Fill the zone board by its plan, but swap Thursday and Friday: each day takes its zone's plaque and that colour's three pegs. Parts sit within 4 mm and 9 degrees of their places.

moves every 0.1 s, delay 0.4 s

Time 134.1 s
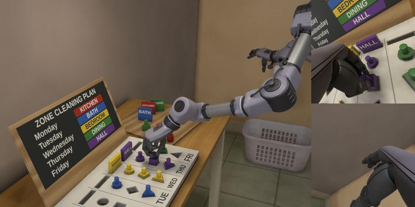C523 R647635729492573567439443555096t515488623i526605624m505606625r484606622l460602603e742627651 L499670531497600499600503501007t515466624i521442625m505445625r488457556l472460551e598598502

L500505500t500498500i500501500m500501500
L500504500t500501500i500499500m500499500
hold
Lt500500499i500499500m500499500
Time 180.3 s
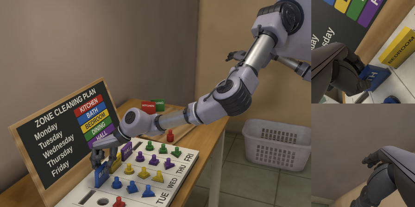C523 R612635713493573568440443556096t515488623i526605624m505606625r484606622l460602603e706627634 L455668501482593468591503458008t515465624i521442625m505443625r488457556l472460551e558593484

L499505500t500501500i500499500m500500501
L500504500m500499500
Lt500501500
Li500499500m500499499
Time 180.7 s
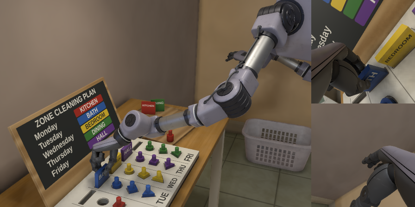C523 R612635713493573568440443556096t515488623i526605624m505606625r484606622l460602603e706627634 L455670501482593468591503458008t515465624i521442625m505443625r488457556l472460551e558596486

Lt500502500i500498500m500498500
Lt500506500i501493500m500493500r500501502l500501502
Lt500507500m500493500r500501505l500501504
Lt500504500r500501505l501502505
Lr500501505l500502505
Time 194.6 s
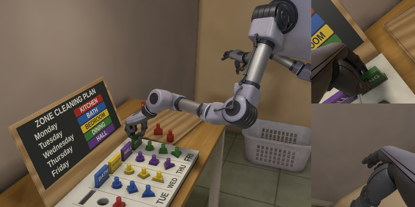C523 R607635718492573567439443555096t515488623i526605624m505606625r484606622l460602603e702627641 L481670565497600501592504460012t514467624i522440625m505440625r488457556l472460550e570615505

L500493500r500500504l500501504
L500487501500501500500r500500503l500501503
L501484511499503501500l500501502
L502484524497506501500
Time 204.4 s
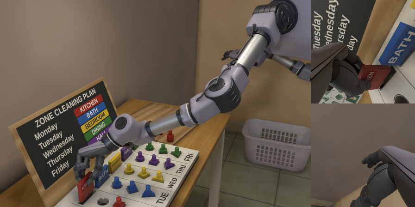C523 R608635718492573567439443555096t515488623i526605624m505606625r484606622l460602603e702627641 L444666480477582447591499460008t515466624i521443625m505444625r488457555l472460551e552595493

L499505501
L500505500
L500505500
L500505500
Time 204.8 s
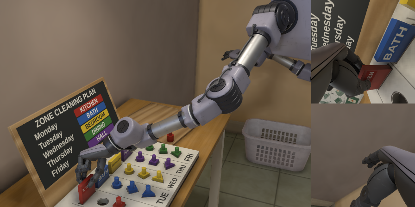C523 R608635718492573567439443555096t515488623i526605624m505606625r484606622l460602603e702627641 L445667480474581448589499455008t515466624i521443625m505444625r488457555l472460551e553595493

L500505500t501484495i499509497m500507497
L500504500t500493498i500504499m500503499
L500504500t500501500i500499500m500499500
L500504500
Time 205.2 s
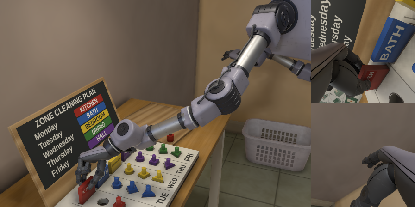C523 R608635718492573567439443555096t515488623i526605624m505606625r484606622l460602603e702627641 L445670480474581448589499455008t515466624i521443625m505444625r488457555l472460551e553597495

hold
Lt500501500i500499500m500499500
Lt500502500i500498500m500498500
Lt500506500i501493500m500493500r500501502l500501501
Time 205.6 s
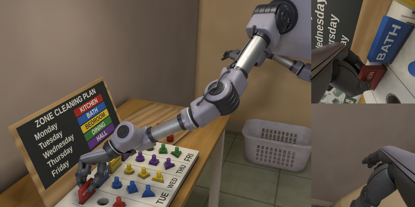C523 R607635718492573567439443555096t515488623i526605624m505606625r484606622l460602603e702627641 L445672480474581448589499455010t515467624i521442625m505442626r488457555l472460551e553599497

Lt500506500i501493500m500492500r500502505l500501504
Lt500504500r500503506l500501505
L500499500t500501500r500502507l500501505
L500493500t500499500i500499500r500501505l500501504
L501486502r500500504l500501504
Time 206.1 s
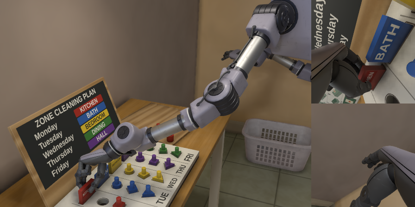C523 R607635718492573567439443555096t515488623i526605624m505606625r484606622l460602603e702627641 L445672480474581448589499455016t515470624i522439625m505440625r488457556l472460551e553599497

L505482511501500500500r500500502
L510482522503500499500
L516487536504500498500
L519492545505500497500
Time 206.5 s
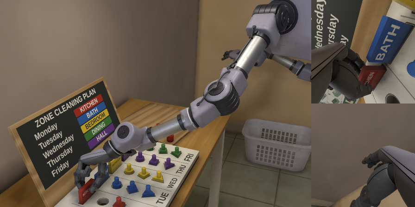C523 R608635719492573567439443555096t515488623i526605624m505606625r484606622l460602603e702627641 L445671480474581448589499455025t515474624i522434625m505433626r489460564l473462557e553598496

L521497550506500497500
L521498550507500496500
L521500548508500496500
L521500548508501496500
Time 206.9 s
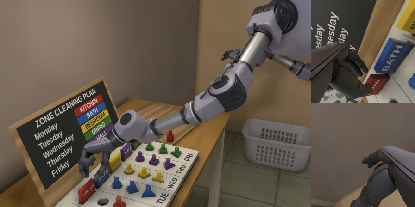C523 R607635718492573567439443555096t515488623i526605624m505606625r484606622l460602603e702627641 L449664488475583450589500455025t515473624i522433625m505433626r489460566l473462559e555591487

L521500548508501495500
L520499548509500495500
L520499550510500495500
L521500549509500495500
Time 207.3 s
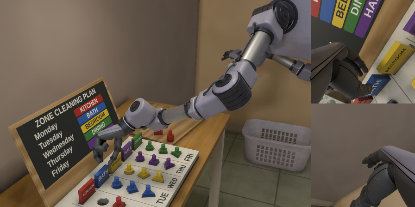C523 R607635718492573568439443555096t515488623i526605624m505606625r484606622l460602603e702627641 L458663510479588458589500455025t515473624i522433625m505433626r489460566l473462559e558590485

L521500548509501495500
L520500548510501495500
L521500549509500495500
L521500550509500495500
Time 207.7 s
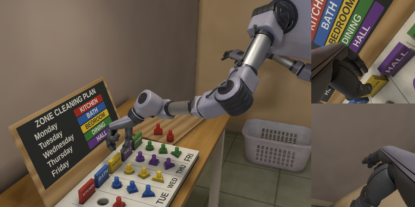C523 R607635718492573568439443555096t515488623i526605624m505606625r484606622l460602603e702627640 L467663531485594470589500454025t515473624i522433625m505433626r489460566l473462559e560596488

L521500550508500496500
L521500548507501496500
L521500548507501497500
L520500547506500497500
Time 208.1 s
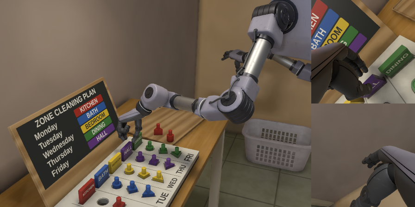C523 R607635718492573568439443555096t515488623i526605624m505606625r484606622l460602603e702627640 L476663551491598482589500454025t515473624i522433625m505433626r489460566l473462559e565607497

L518500542505500497500
L515500537504500498500
L511500526503500499500
L507500516502500499500
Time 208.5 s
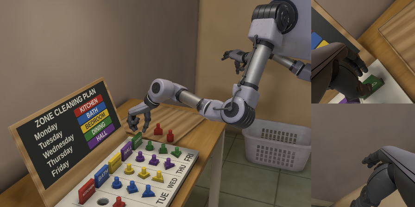C523 R607635718492573568439443555096t515488623i526605624m505606625r484606622l460602603e702627640 L485663573496600494588500453025t515473624i522433625m505433626r489460566l473462559e571620512

L503500506
hold
L500501500
hold
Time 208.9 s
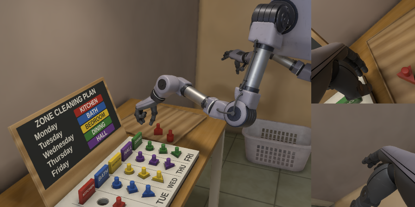C523 R608635719492573568439443555096t515488623i526605624m505606625r484606622l460602603e702627640 L491663588499600499588500453025t515473624i522433625m505433626r489460566l473462559e577627528

B499499500
B492494500
B480485500
B468476500
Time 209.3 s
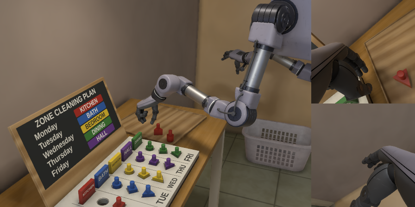C523 R607635718492573567439443555096t515488623i526605624m505606625r484606622l460602603e702627641 L492663590500600500588500453025t515473624i522433625m505433626r489460566l473462559e578627529

B462470499
B462471499
B470477500
B482486500
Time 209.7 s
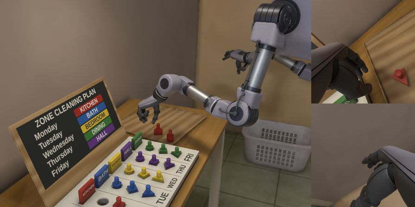C523 R611635718492573568440442555096t515488623i526605624m505606625r484606622l460602603e706627640 L495663590500600500588501453025t515473624i522433625m505433626r489460566l473462560e582627529

L497498500
hold
hold
hold
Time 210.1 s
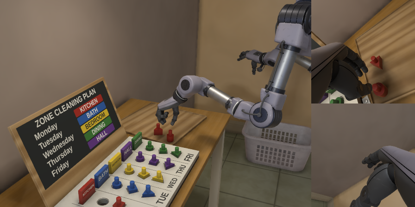C523 R632635716492573567439443555096t515488623i526605624m505606625r484606622l460602603e725627638 L517664588500600500588500453025t515473624i522433625m505433626r489460566l473462560e601628527

hold
hold
hold
L500505499
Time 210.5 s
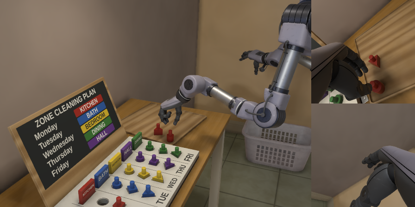C523 R633635716492573568440443555096t515488623i526605624m505606625r484606622l460602603e727627638 L517663588500600500588500453025t515473624i522433625m505433626r489460566l473462559e603628527

L500511498
L500515498
L500516499
L500516500
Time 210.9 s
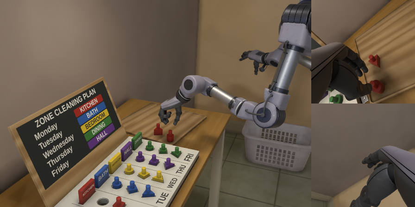C523 R633635716492573567440443555096t515488623i526605624m505606625r484606622l460602603e727627638 L518663588500600500588500453025t515473624i522433625m505433626r489460566l473462560e603628527

L500514500i500501500m500502499
L500511500t500496500i500505500m500506499
L500509500m500505500
L500506500i500505500m500504500
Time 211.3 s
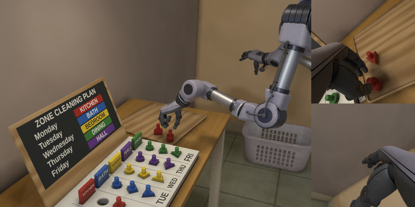C523 R633635716492573567440443555096t515488623i526605624m505606625r484606622l460602603e727627638 L518669587500600500588500453025t515473624i522433625m505433626r489460566l473462560e604628527

L500503500t500497500i500505500m500504500
Lt500497500i500505500m500505500
Lt500497500i500505500
Lt500501500i499505500m500505500
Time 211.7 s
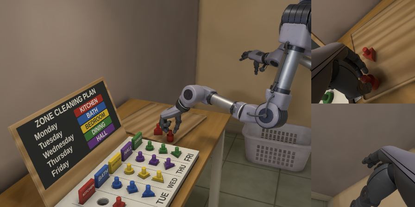C523 R633635716492573567440443555096t515488623i526605624m505606625r484606622l460602603e727627638 L518674587500600500588500453018t515470624i522437625m505438625r489460566l473462560e605628529

Lt500496499i500502499m500501499
Lt501488497i500505498m500504498r500500498l500500498
Lt502480493i499507496m500506496r500500497
L500499500t502480493i499509496m500508496l500500497
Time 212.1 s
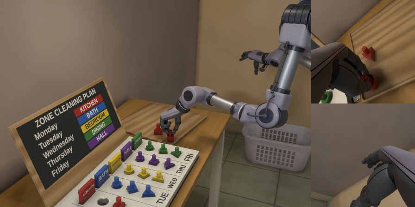C523 R633635716492573567440443555096t515488623i526605624m505606625r484606622l460602603e727627638 L518674587500600500588500453011t515468624i521442626m505442625r489460566l473462560e606628529

L500493500i499510496m500509495r500500497
L499485499i499511496r500500497l500500498
L496473495m500509496l500500498
L492464488500499500500r500500497l500500498
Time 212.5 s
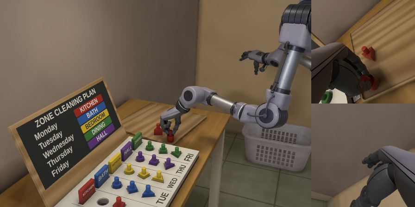C523 R633635716492573567440443555096t515488623i526605624m505606625r484606622l460602603e727627638 L518674587500600500588500453008t515467624i521443625m505443625r489460564l473462558e606628529

L484465477500497500500
L477471467500495500500r500499497l500499498
L472478460501494500500
L471485458501494500500
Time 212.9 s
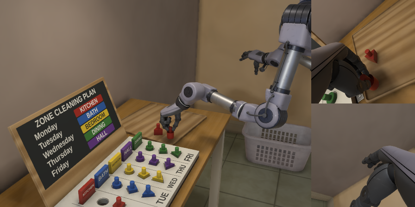C523 R633635716492573568439443555096t515488623i526605624m505606625r484606622l460602603e727627638 L517668587500600500588500453008t515466624i521443625m505443625r489460560l473462556e604628526

L470491456500493500500r500499499l500499498
L469495455500492501500
L470498456501491501500
L471499456501491501500
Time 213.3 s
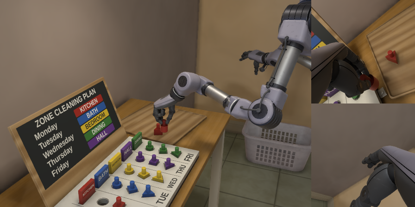C523 R633635716492573567440443555096t515488623i526605624m505606625r484606622l460602603e727627638 L509656574500600501591501459008t515466624i521443625m505443625r488459557l473461553e592618510

L470499455500490501500
L469499455500491501500
L470500456500491501500
L470500455500492501500
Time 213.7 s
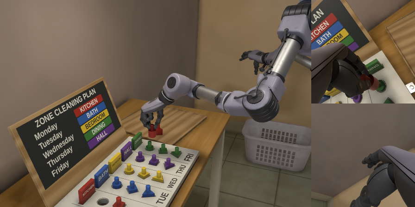C523 R633635716492573567440443555096t515488623i526605624m505606625r484606622l460602603e727627638 L496653556499600501595501469008t515466624i521443625m505443625r488458556l472461551e583602494

L470500456500492501500
L470500457500493501500
L474500462499495501500
L479500468499496501500
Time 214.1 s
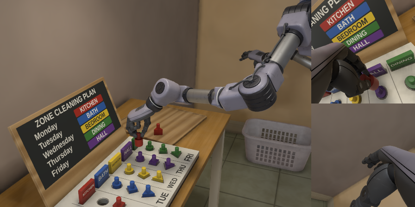C523 R633635716492573567440443555096t515488623i526605624m505606625r484606622l460602603e727627638 L483653537498600502598502482008t515466624i521443625m505443625r488458556l472461551e577590488

L485500478500497501500
L491500486500498500500
L496500493
hold
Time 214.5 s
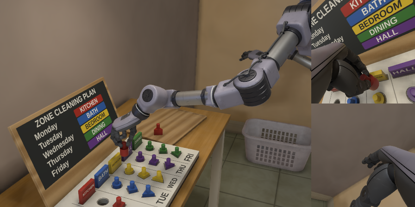C523 R633635716492573567440443555096t515488623i526605624m505606625r484606622l460602603e727627638 L471653519497600502600503491008t515466624i521443625m505443625r488458556l472461551e573587489

hold
hold
B500505502
B499517508
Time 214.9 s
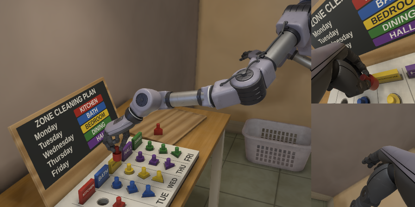C523 R633635716492573568440443555096t515488623i526605624m505606625r484606622l460602603e727627638 L467653512497600502600503494008t515466624i521443625m505443625r488458556l472461551e571588491

B497532516
L497498496 B495545521
B494550523
B495546522
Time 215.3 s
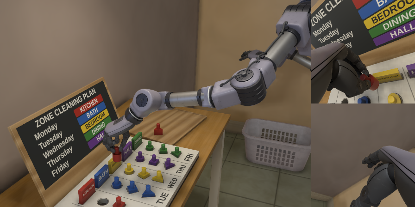C523 R632635716492573568439443555096t515488623i526605624m505606625r484606622l460602603e727627638 L467654511497600502600503495008t515466624i521443625m505443625r488458556l472461551e571588491

B496533517
B498517508
hold
hold
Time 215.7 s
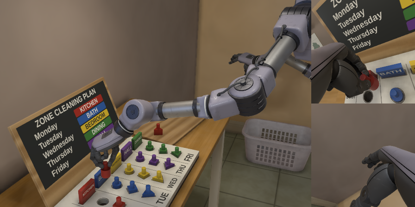C523 R612635697488573567436443551096t515488623i526605624m505606625r484606622l460602603e713627628 L459653483497600501600503501008t515466624i521443625m505443625r488458556l472461551e566588472

hold
hold
hold
hold
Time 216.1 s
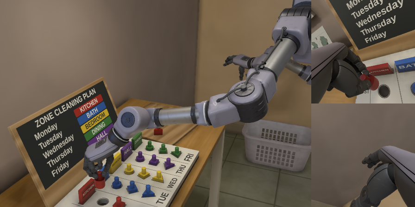C523 R606635691487573567435443550096t515488623i526605624m505606625r484606622l460602603e706627621 L458653473497600501600503503008t515466624i521443625m505443625r488458556l472461551e563588461

L501506499499500500500
L502513497498500500500
L502524498
L501530499
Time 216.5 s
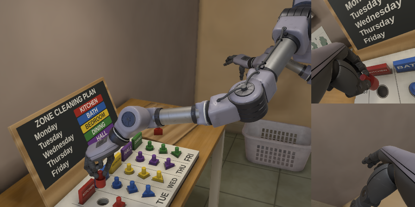C523 R606635691486573567435443550096t515488623i526605624m505606625r484606622l460602603e707627622 L458653474497600501600503503008t515466624i521443625m505443625r488458556l472461551e563588462

L501528501
L500519501
L500510500
hold
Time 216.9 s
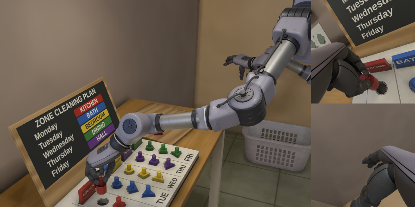C523 R606635691486573567435443550096t515488623i526605624m505606625r484606622l460602603e707627622 L459661473497600500600503503008t515466624i521443625m505443625r488458556l472461551e564592465

hold
hold
L500502500
L500504500
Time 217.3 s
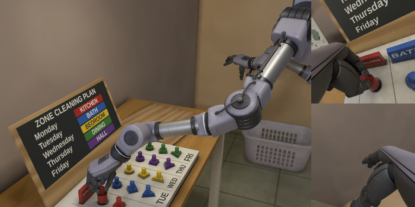C523 R606635691486573567435443550096t515488623i526605624m505606625r484606622l460602603e707627621 L459667473497600500600503503008t515466624i521443625m505443625r488458556l472461551e564598471

L500505500
L500505500
L500505500
L500504500
L500505500
